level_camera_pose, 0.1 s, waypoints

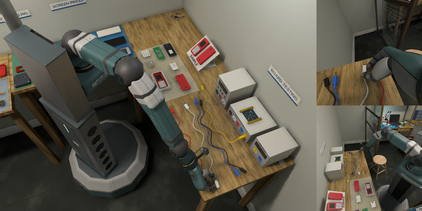R 211 1088 349, 74 66 12, -11 29 -95, 8, tips 15 31 124, 15 63 125, 7 44 75. Base. Camera 1908, -2 83 56, 100 2 0
R553772337574566512489529405008t500500500i500500500m500500500 B500500500

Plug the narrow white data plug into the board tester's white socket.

R556772339574566511488529405008t500499500i499503500
